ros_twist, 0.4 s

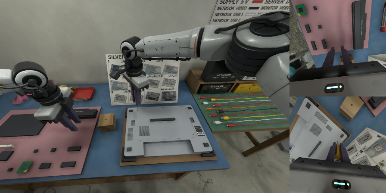R 510 40 940, 0 0 -100, 81 59 0, 17. L 394 306 913, 0 0 -100, 100 6 0, 28. Base. Head 0 45. Camera 151 0 1333, 71 0 -71, 0 -100 0

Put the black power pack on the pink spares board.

right_twist: {linear: {x: 0.001, y: 0.000, z: -0.008}, angular: {x: 0.00, y: -0.01, z: -1.89}}
right_gripper: {position: 0.000}
left_twist: {linear: {x: 0.000, y: 0.000, z: 0.000}, angular: {x: 0.00, y: 0.00, z: 0.00}}
left_gripper: {position: 0.028}
cmd_vel: {linear: {x: 0.000, y: 0.000}, angular: {z: 0.000}}
head: {pan: 0.00, tilt: 0.00}
